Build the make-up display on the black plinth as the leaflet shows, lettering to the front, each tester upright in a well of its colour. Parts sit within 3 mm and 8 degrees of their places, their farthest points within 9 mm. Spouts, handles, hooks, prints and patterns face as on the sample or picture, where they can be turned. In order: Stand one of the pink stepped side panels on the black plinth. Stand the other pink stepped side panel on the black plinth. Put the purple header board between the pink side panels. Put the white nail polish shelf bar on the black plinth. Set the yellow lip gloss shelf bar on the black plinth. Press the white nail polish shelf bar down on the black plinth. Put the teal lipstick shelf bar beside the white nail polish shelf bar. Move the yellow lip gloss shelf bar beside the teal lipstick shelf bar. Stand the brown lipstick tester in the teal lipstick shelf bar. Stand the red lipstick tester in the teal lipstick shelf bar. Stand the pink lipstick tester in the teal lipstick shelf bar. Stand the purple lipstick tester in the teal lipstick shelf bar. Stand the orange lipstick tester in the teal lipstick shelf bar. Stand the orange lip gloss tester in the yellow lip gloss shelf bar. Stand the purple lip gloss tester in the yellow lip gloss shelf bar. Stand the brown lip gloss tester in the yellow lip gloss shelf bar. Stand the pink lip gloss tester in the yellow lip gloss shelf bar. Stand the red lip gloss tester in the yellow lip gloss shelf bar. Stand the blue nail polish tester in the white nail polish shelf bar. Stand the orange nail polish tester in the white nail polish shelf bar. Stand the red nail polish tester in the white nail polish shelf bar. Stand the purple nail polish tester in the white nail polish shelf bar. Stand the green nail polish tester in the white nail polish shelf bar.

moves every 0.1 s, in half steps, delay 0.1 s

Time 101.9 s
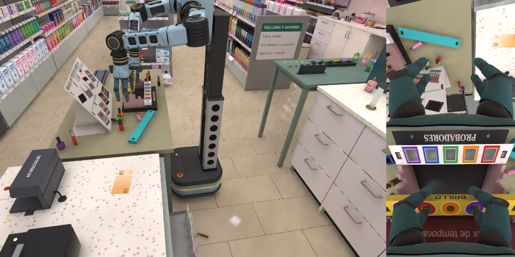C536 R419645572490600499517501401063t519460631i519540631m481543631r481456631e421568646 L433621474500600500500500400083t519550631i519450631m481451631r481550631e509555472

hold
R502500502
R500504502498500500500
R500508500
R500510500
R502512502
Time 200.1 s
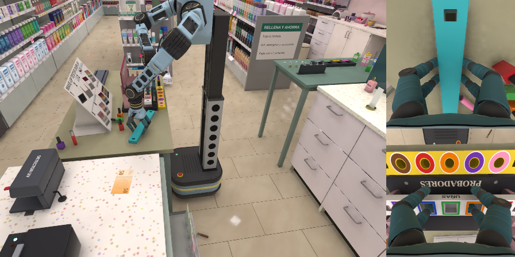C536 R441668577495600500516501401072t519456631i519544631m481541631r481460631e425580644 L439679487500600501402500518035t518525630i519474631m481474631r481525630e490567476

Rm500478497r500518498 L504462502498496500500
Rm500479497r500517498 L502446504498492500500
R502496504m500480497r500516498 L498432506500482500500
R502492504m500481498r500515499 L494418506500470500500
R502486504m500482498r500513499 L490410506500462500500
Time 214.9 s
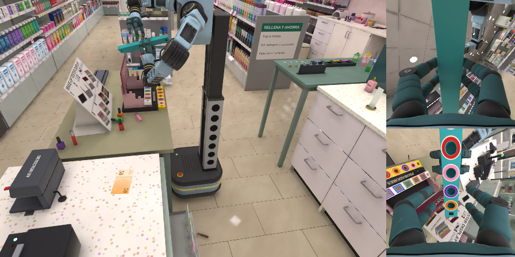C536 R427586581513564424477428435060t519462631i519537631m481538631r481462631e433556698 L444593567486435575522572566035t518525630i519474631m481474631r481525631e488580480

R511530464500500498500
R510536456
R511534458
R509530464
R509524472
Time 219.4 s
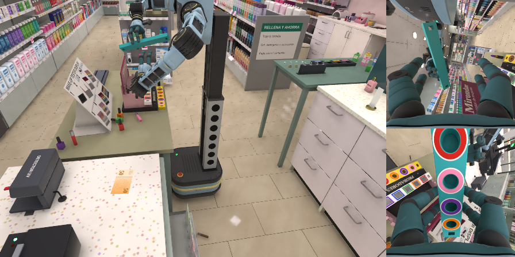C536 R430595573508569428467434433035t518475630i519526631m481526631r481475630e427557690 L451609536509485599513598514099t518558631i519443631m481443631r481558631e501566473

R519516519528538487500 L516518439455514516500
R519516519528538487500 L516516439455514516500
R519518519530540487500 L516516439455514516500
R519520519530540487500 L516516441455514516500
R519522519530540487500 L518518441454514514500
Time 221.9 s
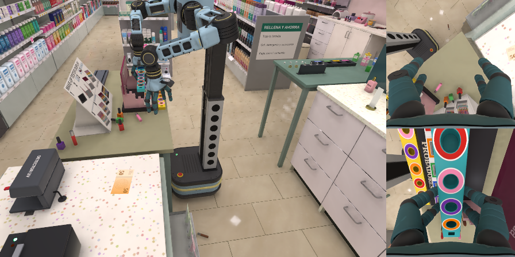C536 R426649584499600501401499483035t518475630i519526631m481526631r481475630e420565655 L471633471511599500451505413099t518558631i519442631m481443631r481558631e536552478

R494524500 L519514461466510511500
L515510471476508509500
L510506486486504504500
L506502494
Ri499454471m499454471r499543474
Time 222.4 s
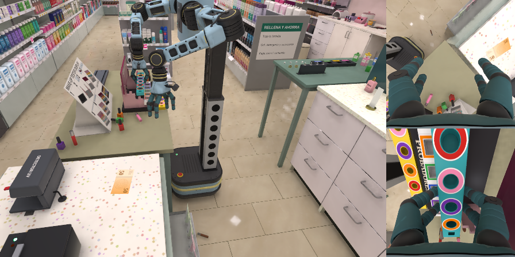C536 R425654584499600500401499483035t518475630i519526631m481526631r481475630e420568654 L473636463504598480447485417099t518558631i519442631m481443631r481558631e541550480

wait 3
R500500502
R498504502
R496506500
R494508500498500498500
R494508500
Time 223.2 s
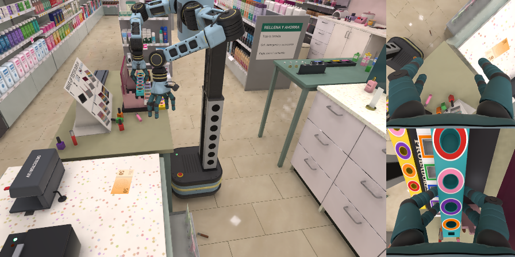C536 R424654584499600500401499483035t518475630i519526631m481526631r481475630e420568654 L473636463504598480447485417099t518558631i519442631m481443631r481558631e541550480

R496510500
R498510500 L502498504
R500512500
R502512502
R502512502
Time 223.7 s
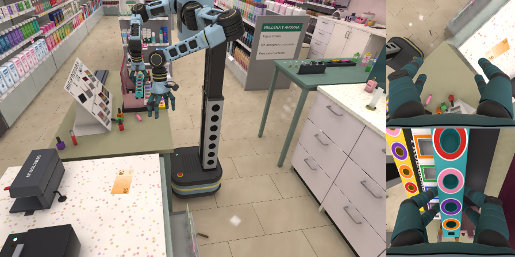C536 R423657584500600500401500483035t518475630i519526631m481526631r481475630e421570654 L473636463504598480447485417099t518558631i519442631m481443631r481558631e541550480

R502512502
R500512504
R500516504
R500514504
R502512504
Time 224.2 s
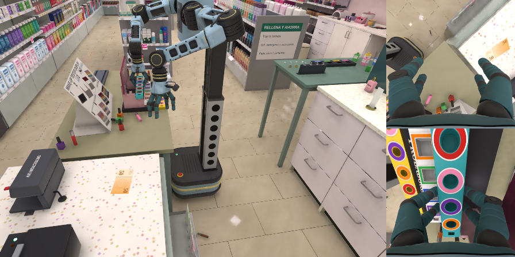C536 R423659583500600500401500483035t518475630i519526631m481526631r481475630e421571653 L473636463504598480447485417099t518558631i519442631m481443631r481558631e541550480

R502512504t501529488i499454472m499454472r499544475
Ri499454472m499454472r499544475
R502500504i499454472m499454472r499544475
R500498504i499454472m499454472r499544475
Ri499454472m499454472r499544475
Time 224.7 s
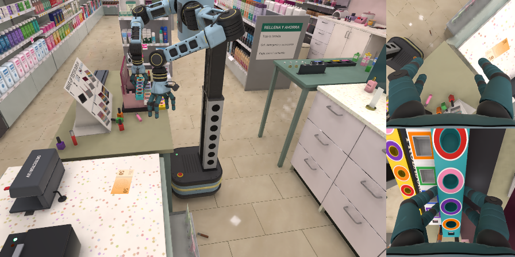C536 R423661583500600499401500483035t519475630i519526631m481526631r481475630e421573653 L474636463504598480447485417099t518558631i519442631m481443631r481558631e541550480

Ri499454471m499454472r499544474
R502498504
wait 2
Rt500515496i499473490m499474490r499525491
R502496504t499500500i500499500m500499500r500499500
Rt500498500i500502500m500502500r500498500
Rt500496500i500504500m500504500r500496500
Rt500491500i500509500m500509500r500490500
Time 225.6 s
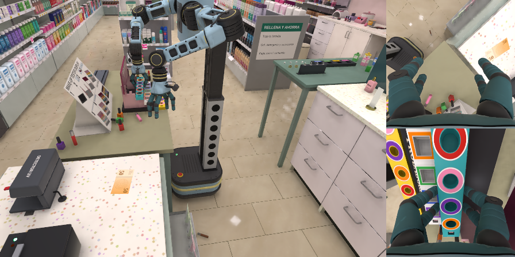C536 R423661583500600500401500483039t519473630i519528631m481528631r481473631e421572653 L473636463504598480447485417099t518558631i519442631m481443631r481558631e541550480

Rt500489500i500510500m500510500r500489500
Rt500493500i500507500m500507500r500492500
Ri500503500m500503500r500497500
Rt499500501
hold
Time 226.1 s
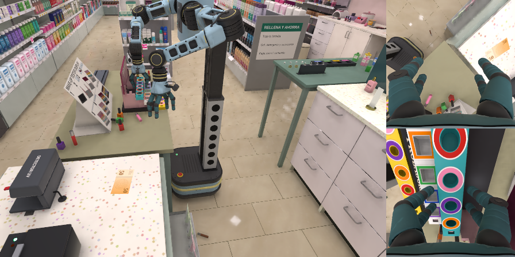C536 R423661583500600500401500483058t519463631i519537631m481537631r481463631e421572653 L473636463504598480447485417099t518558631i519442631m481443631r481558631e541550480

hold
R502482502e496484500 L516506507500498502500
R502464504t500494500i500506500m500506500r500494500 L533518515504494502500
R512448504500488502500t500490500i500510500m500510500r500490500 L559534526508488502500e535494521
R522444505500476502500 L581548533510484504500e547490530
R538450505500464502500 L600558543512480506500e551490538
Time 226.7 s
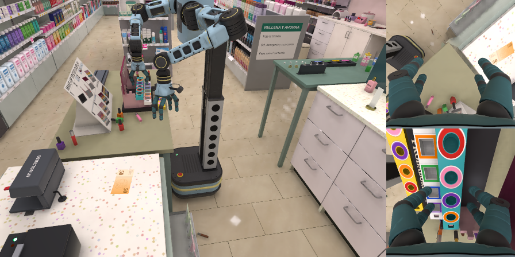C536 R424655584499600499402499480070t518456631i519543631m481543631r481457631e420569654 L479639466504598482450487414099t518558631i519442631m481443631r481558631e544549482

R548460504500456502500 L610564546514478506500
R556472502500452502500 L614568550516478505500
R560482500502450502500 L614568550516478505500
R562492498502450502500 L608566546516478503500e537490535
R564498496502450502500 L602560543514478504500e521490523
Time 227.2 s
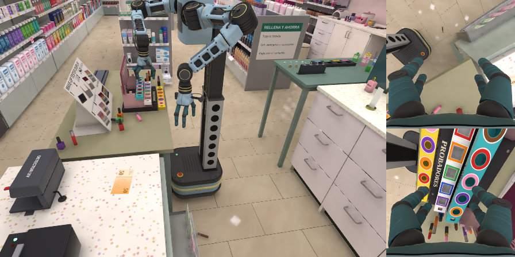C536 R434648584498600499413498451077t518453631i519547631m481547631r481453631e420564654 L501653475501600493464494407099t518558631i519442631m481443631r481558631e554546490

R564500496500450502500 L581548535512482504500e504484508
R564500496500450502500 L563534528508488502500
R564500496500450502500 L537520517
R564502496502450502500 L518508509502496500500
R564508496502450502500e508498454
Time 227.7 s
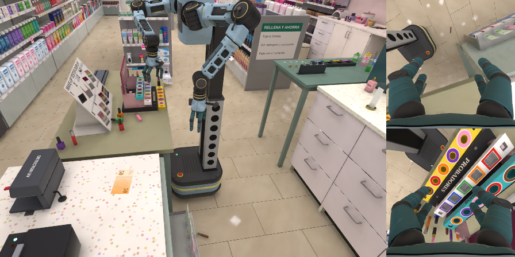C536 R447648582496600499436497423077t518453631i519547631m481547631r481453631e420564648 L515662480500600500474500404099t518558631i519442631m481443631r481558631e556543493

R560514496502450502500
R552528496502450502500
R544540498502450502500
R532550501502450502500
R522556501502450504500
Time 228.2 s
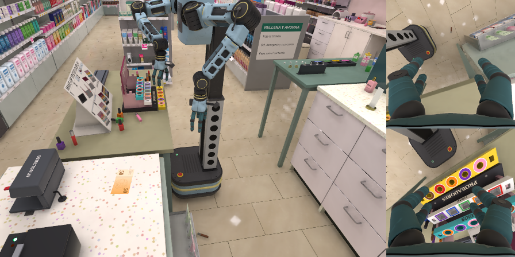C536 R458655581495600499470498405077t518453631i519547631m481547631r481453631e422566638 L515662481500600500474500403099t518558631i519442631m481443631r481558631e556543493

R516560501502450504500
R512560502502450504500
R508558502502454502500
R506552502502458502500
R504544502502464502500
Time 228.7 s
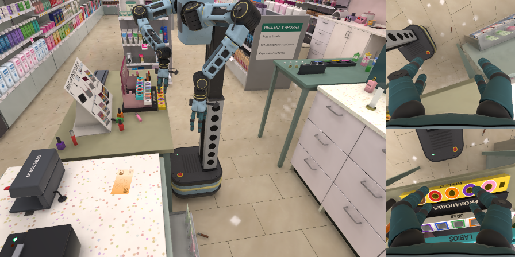C536 R460666581493600499501499400077t518453631i519547631m481547631r481453631e425570634 L515662481500600500474500403099t518558631i519442631m481443631r481558631e556543493

R502534502502472502500
R502520502500482502500
hold
hold
hold
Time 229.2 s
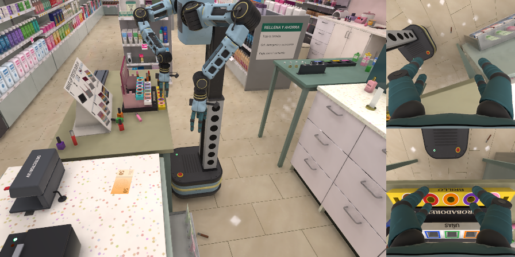C536 R460671580492600498517500401077t518453631i519547631m481547631r481453631e426572631 L515662481500600500474500403099t518558631i519442631m481443631r481558631e556543493

R500512502e504528512 L502500502500522500500
R500524502e507542520 L502500502500542500500
R500534504e511546516 L500500502500564500500
R500534504500500500500e510534508 L500498504500576500500
R502526502e508526506 L500498502500586500500
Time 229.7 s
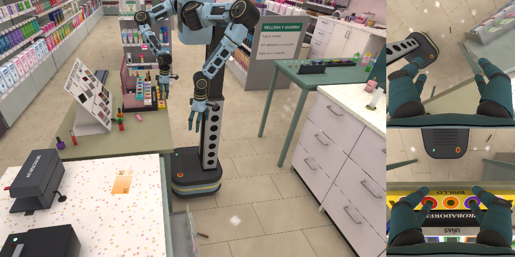C536 R460675581492600499517500401077t518453631i519547631m481547631r481453631e427577633 L515662480500600500452500412099t518558631i519442631m481443631r481558631e554542491

R502518502t500504500i500495500m500495500r500506500e506522508 L500498504500592500500
Re504516508 L502500502500598500500
Rt500504500i500495500 L502500504500602500500
R502502502t500504500i500495500m500501500r500500501 L502500502500604500500
Rt500504500 L500498504500604500500
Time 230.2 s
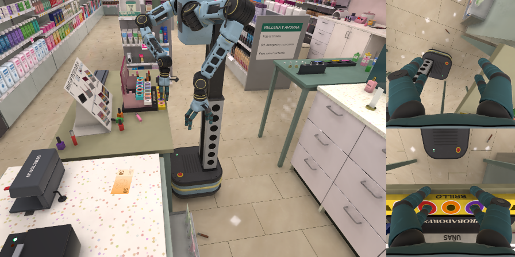C536 R460678581492600498517500401069t518457631i519542631m481546631r481455631e428582635 L515662481500600500408500461099t518558631i519442631m481443631r481558631e548538487

Rt500508499i500487499m500486500r500515500 L502498502500602500500
Rt500519497i500470494m500466495r500535494 L500498504500600502500
Rt500529492i500455484m500449485r500551484 L502500502500594502500
Rt500495501i500509501m500494500r500505500 L502500504500590500500
Rm500493500r500505500 L502500502500580500500
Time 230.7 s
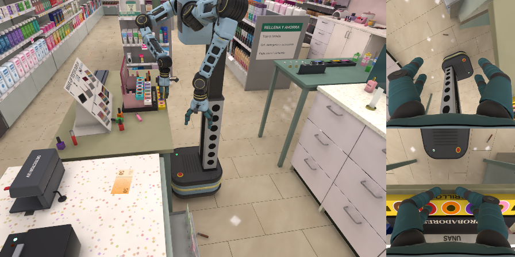C536 R460678580492600498517500401012t518481627i519509624m481544631r481457631e429582635 L515662481500600500405500531099t518558631i519442631m481443631r481558631e540535483

Rm500492500r500506500 L502498504500570500500
Rm500490500r500508499 L502498504500546500500
Ri500506500m500489500r500510500
Rm500488500r500511500
Rm500487500r500512500
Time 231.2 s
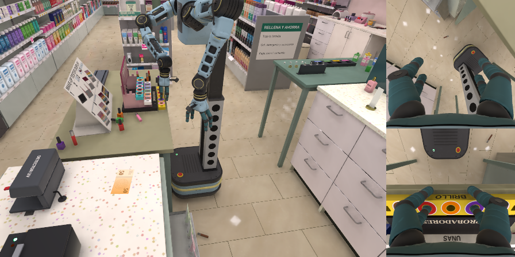C536 R460678580492600498517500401061t518461632i519539631m481545631r481455631e429582635 L515662481500600500423500564099t518558631i519442631m481443631r481558631e536533481

Rm500486500r500513500
Rm500485500r500514500
Rm500484499r500515499
Rm500483499r500516499
Rm500482499r500517499
Rm500481499r500518499
R500494504m500480499r500519499 L502500502500502500500
R500486504m500479498r500520498
R500470502m500478498r500521498
R502452502r500522498
R502434502m500477498r500523498
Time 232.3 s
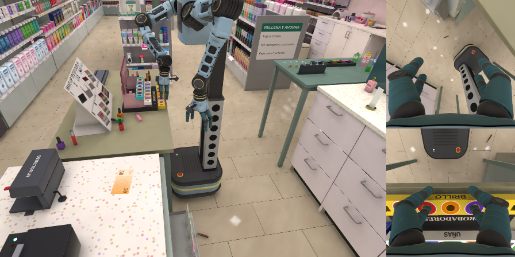C536 R460676580492600498517500401062t518461632i519539631m481544631r481456631e428581635 L515662481500600500424500565099t518558631i519442631m481443631r481558631e535533481

R502422502m500476497r500524497
R502414502m500475497r500525497
R502410502m500474497r500526497e480446509
R500410502m500473496r500527496
R500410504m500472496r500528496
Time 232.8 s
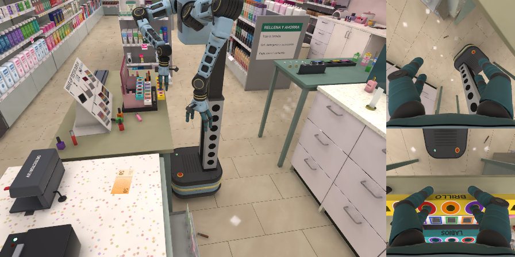C536 R460659581492600498517500401062t518461632i519539631m481544631r481456631e424573638 L515662481500600500424500565099t518558631i519442631m481443631r481558631e535533481

R500420504
R502434502m500471496r500529496
R502454502m500470495r500530495
Rm500469495r500531495
Rm500468495r500532495
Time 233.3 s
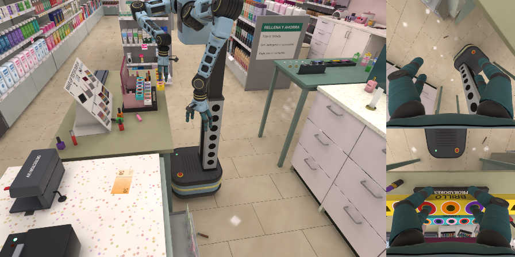C536 R460645581492600498517500401062t518461632i519539631m481544631r481456631e422564639 L515662481500600500424500565099t518558631i519442631m481443631r481558631e535533481

Rm500467494r500533495
Rr500534494
Rm500466493
R498498502m500465493r500535493
R484496499m500464493r500536493
R464492495m500464492r500537493
R436490488m500463492r500538492
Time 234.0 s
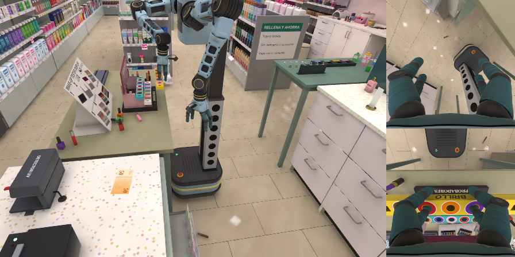C536 R459645580492600499517500401062t518461632i519539631m481544631r481456631e422564640 L515662481500600500424500565099t518558631i519442631m481443631r481558631e535533481

R413488485m500462492
R397486482m500461491r500539491e493478522
R393486482r500540491
R397490482m500460491r500541491
R405494483498500502500m500460490r500541490
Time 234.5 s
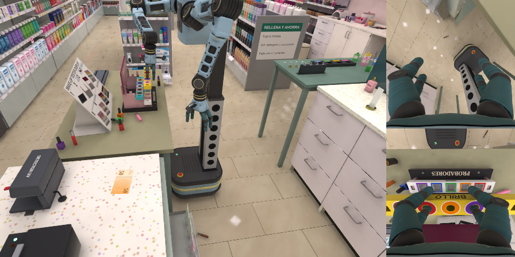C536 R440643577493600499517500401062t518461632i519539631m481544631r481456631e420560645 L515662481500600500424500565099t518558631i519442631m481443631r481558631e535533481

R413500485m500459490r500542490
R420502489
R432504490m500458490r500543490
R446504494r500543489
R466502497m500457490r500544489
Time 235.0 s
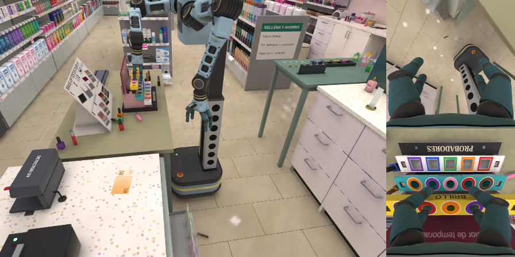C536 R423643573493600498517499402062t518461632i519539631m481544631r481456631e420561646 L515662481500600500424500565099t518558631i519442631m481443631r481558631e535533481

Rm500457489
Rm500456489r500545489
hold
R502498502m500455489
hold
R500500502
R498504502
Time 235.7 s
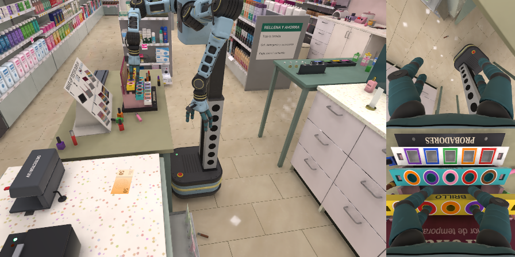C536 R420643573492600498517499402062t518461632i519539631m481544631r481457631e420561646 L515662481500600500424500565099t518558631i519442631m481443631r481558631e535533481

R498508502
R498510500
R498512500
R498512502
R500512502
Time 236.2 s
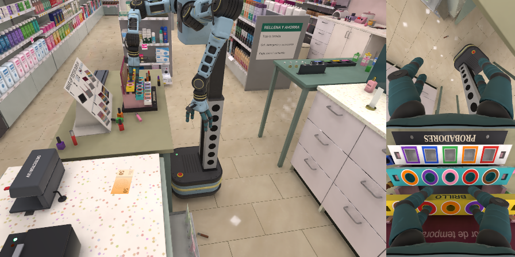C536 R419646573492600498517499401062t518461632i519539631m481544631r481457631e420563645 L515662481500600500424500565099t518558631i519442631m481443631r481558631e535533481

R502512502e502502490
R502512502
R502512502
R502512502
R502514502
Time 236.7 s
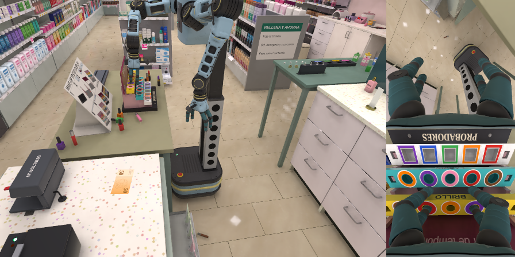C536 R419648572492600498517499401062t518461632i519539631m481543631r481456631e421563644 L515662481500600500424500565099t518558631i519442631m481443631r481558631e535533481

R502512502
R502512502
R502508502
R502502502
R502498502
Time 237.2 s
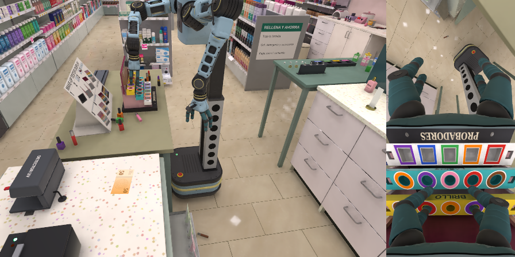C536 R419651572492600498517499401062t518461632i519539631m481543631r481456631e421565644 L515662481500600500424500565099t518558631i519442631m481443631r481558631e535533481

L500498502
hold
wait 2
Rt500492500i500508500m500462493r500539493
Rt500487500i500513500m500467496r500533496
Rm500469497r500532497
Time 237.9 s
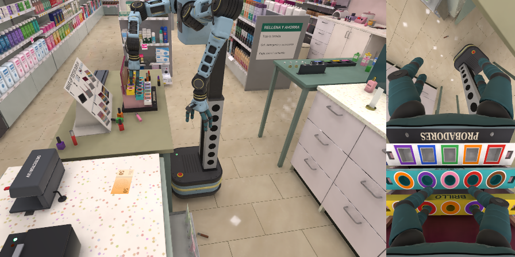C536 R419650572492600498517499401064t518460632i519540631m481543631r481456631e421565644 L515662481500600500424500565099t518558631i519442631m481443631r481558631e535533481

Rm500470498r500531498
Rm500472498r500530498
Rm500474498r500528498
Rm500475498r500527498
Rm500477498r500525498
Rm500478499r500524499
Rm500480499r500523499
Rm500482499r500521499
Rm500483499r500520499
Rm500485499r500518499
Rm500486499r500517499
Rt500504500i500496500m500494499r500507499
R502498504500500500500m500502499r500498499
R502496502t500501500i500499500m500502499r500497499
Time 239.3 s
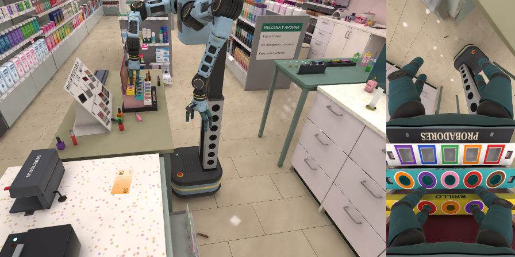C536 R419650572492600498517499401084t518450632i519550631m481545632r481455632e421565644 L515662481500600500424500565099t518558631i519442631m481443631r481558631e535533481

R500494502t500504501i500490501m500491500r500509500
R502492502t500512500i500479500m500479498r500521498
R502492504t500518499i500471498m500471496r500529496
R502492504t500497499i500505499m500504499r500497499
hold
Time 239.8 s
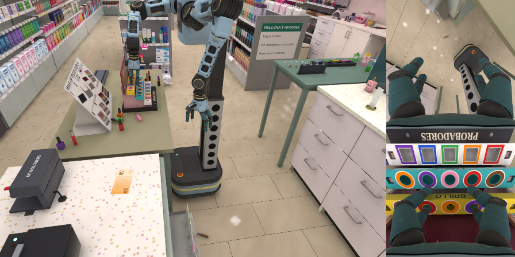C536 R419650572492600498517500401055t518462632i519533632m481544632r481456631e421564644 L515662481500600500424500565099t518558631i519442631m481443631r481558631e535533481

Ri500519500m500505500r500495500
Rm500503500r500497500
Rm500501500r500499500
Rm500499500r500501500
hold
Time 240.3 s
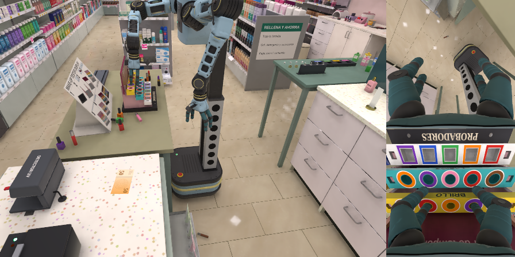C536 R419649573492600498517500401079t518452631i519547631m481548631r481452631e421564644 L515662481500600500424500565099t518558631i519442631m481443631r481558631e535533481

R502490502t500512500i500488500m500488500r500512500
R502472502m500488500r500512500
R507452518500500502500t500511500i500489500m500488500r500512500
R516438543498498504500t500512500i500489500m500503500r500496500
R513442576498496506500t500512500i500488500m500507500e488450572
R500458608498494508500t500512500i500488500
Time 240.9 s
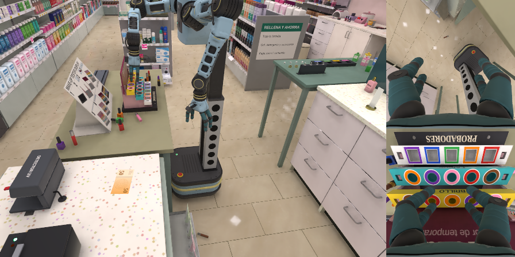C536 R420642576490600497518499402049t518468631i519534631m481539631r481460631e419558651 L515662480500600500424500565099t518558631i519442631m481443631r481558631e535533481

R485476633498492508500t500501499i500498499m500495499r500506499
R475488643498492508500t500503499i500493498m500484499r500517499
R471494645498492508500t500503500i500495500m500490500r500510500
R469496645498492510500i500496500m500488500r500512500e539480637
R471512639498492510500i500498500m500488500r500512500e546486624
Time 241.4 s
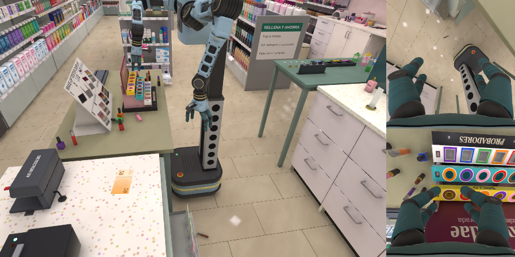C536 R416637599485599495523498403032t518476631i519524630m481533631r481467631e421553672 L515662481500600500424500565099t518558631i519442631m481443631r481558631e535533481

R472540627500494510500t500504499i500493499m500492499r500509499
R480572603500494508500t501500500i500499500m500497500r500503500
R485600573500494508500t500502500i500498500m500498500r500502500e526556543
R494604544500494508500t500506499i500493498m500491498r500509498e517568523
R499590524500494508500t500501500i500499500m500498500r500502500e508560506
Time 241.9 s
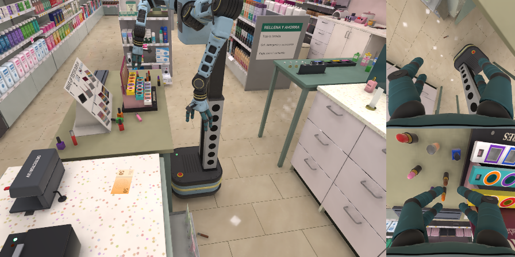C536 R410646622479597493528499404024t519479631i519520630m481524631r481476631e429555693 L515662481500600500424500565099t518558631i519442631m481443631r481558631e535533481

R500562512t500498501i500503501m500499501r500501501
Rt500495501m500502501r500498501
Rt500497500
hold
R502500502
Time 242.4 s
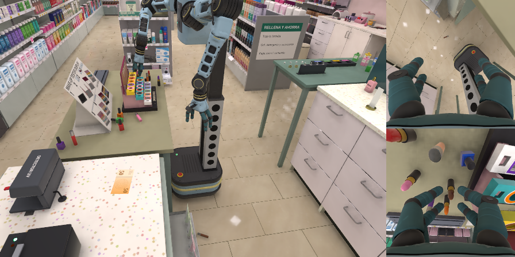C536 R410659625476597492530500405026t518479631i519521631m481522631r481478631e430563693 L515662481500600500424500565099t518558631i519442631m481443631r481558631e535533481

hold
R502502502
R502512502
R502524502
R502540502
R502552502
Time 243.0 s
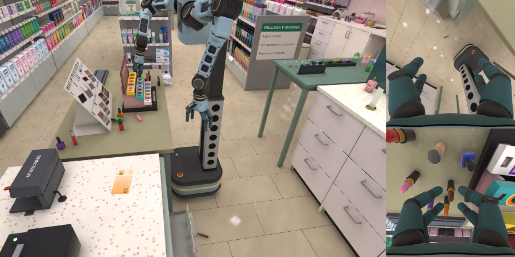C536 R410661625476597492530500405027t518478631i519521631m481522631r481478631e430564692 L515662481500600500424500565099t518558631i519442631m481443631r481558631e535533481

R502552502
R504546502
R504530502
R502518502t500504500i500495500m500495500r500505500
R502510502
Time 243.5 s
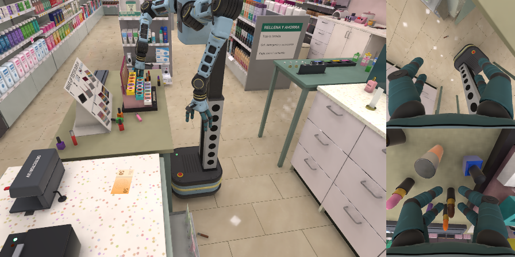C536 R410671625476597492530500405027t518478631i519521631m481522631r481478631e429570689 L515662481500600500424500565099t518558631i519442631m481443631r481558631e535533481

Rt500504500i500495500r500505500
Rt500504500i500494500m500495500r500505500
Rt500504500i500495500m500495500r500505500
Rt500504500i500495500r500505500
Rt500504500i500494500m500501500r500500499
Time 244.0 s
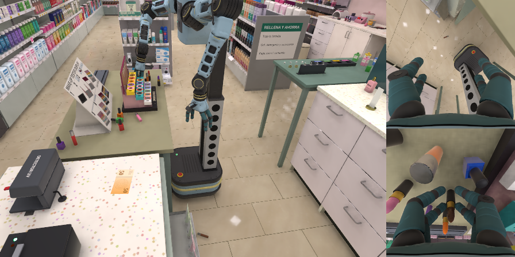C536 R410672625476597492530500405014t518484631i519514631m481516631r481485631e429571689 L515662481500600500424500565099t518558631i519442631m481443631r481558631e535533481

Rt500504501i500495500m500501500r500500499
Rt500504501i500495500
Rt500505500i500494500
Rt500506500r500500501
Rt500503499i500497499m500496499r500502500
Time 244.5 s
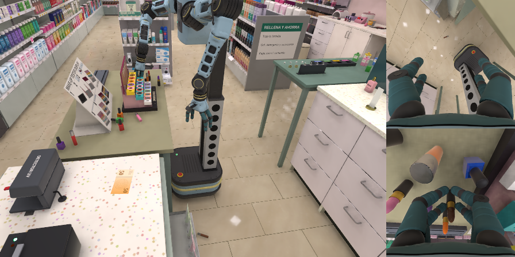C536 R410672625476597492530500405001t518490632i519507631m481517631r481485631e429571689 L515662481500600500424500565099t518558631i519442631m481443631r481558631e535533481

Rt500506497i500492495m500489496r500509497
Rt500502498i500496497m500494498r500505498
hold
hold
R502490502
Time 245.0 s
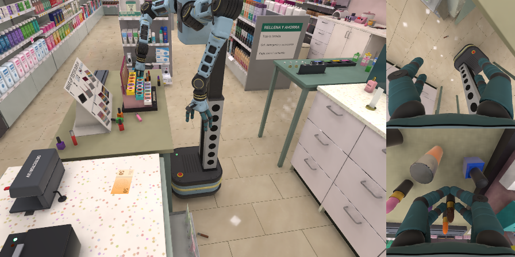C536 R410672625476597492530500405000t518493631i519506630m481514631r481485631e429571689 L515662481500600500424500565099t518558631i519442631m481443631r481558631e535533481

R506476504
R514450506
R526424507e509460530
R540402505e511448536
R550388500
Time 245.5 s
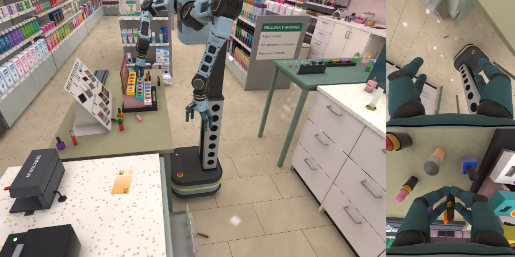C536 R413661626475597492530500405000t518493631i519506630m481514631r481485631e430565694 L515662481500600500424500565099t518558631i519442631m481443631r481558631e535533481

R558384486
R561386466
R560404440500500500500
R555430414500498500500
R548458392500494500500e444496390
